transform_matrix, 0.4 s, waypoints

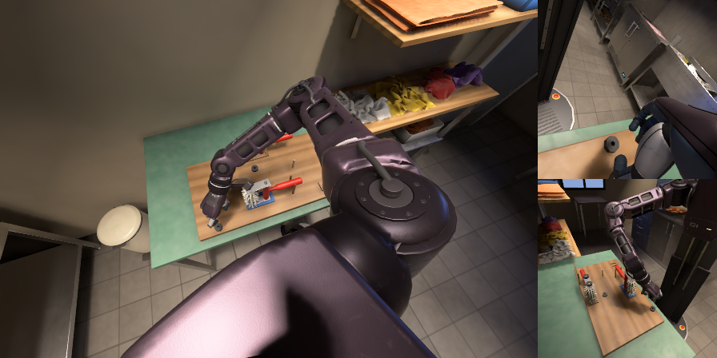R 347 -46 102, -1 -1 -100, -34 94 -1, 22, tips 13 15 90, 13 63 92, 5 37 62, -9 34 55, -18 33 50. Base. Head -39 62. Camera 101 -44 709, 37 -30 -88, -64 -77 0
matrix: -0.939 -0.344 -0.007 0.347 -0.344 0.939 -0.009 -0.046 0.010 -0.006 -1.000 0.102; gripper: 0.022; thumb: 0.013 0.015 0.090; index: 0.013 0.063 0.092; middle: 0.005 0.037 0.062; ring: -0.009 0.034 0.055; little: -0.018 0.033 0.050
base: 0.000 0.000 0.000
head: -0.688 1.075

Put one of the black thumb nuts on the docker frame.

matrix: -0.987 -0.158 0.000 0.348 -0.158 0.987 -0.001 -0.014 0.000 -0.001 -1.000 0.045; gripper: 0.023; thumb: 0.014 0.015 0.090; little: -0.017 0.032 0.050
base: 0.000 0.000 0.001
